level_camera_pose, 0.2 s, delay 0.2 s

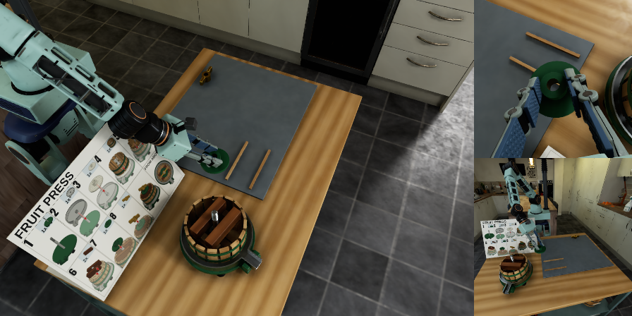R -73 835 586, 60 77 20, 30 1 -95, 35. Base. Camera 1867, 0 82 57, 100 0 0
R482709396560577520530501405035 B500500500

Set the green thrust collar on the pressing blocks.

R483694370564577502503500400000
